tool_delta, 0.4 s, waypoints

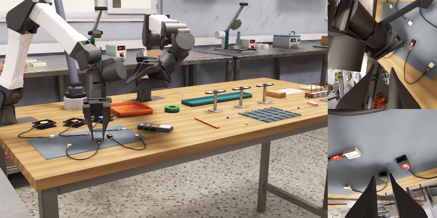R -194 354 1093, 9 81 -57, 99 0 16, 27. L -98 211 1148, -68 54 -50, 47 84 27, 30. Camera 369, 0 24 97, 100 -1 0

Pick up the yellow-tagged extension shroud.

R501501501500500500475 L501503501500500499500
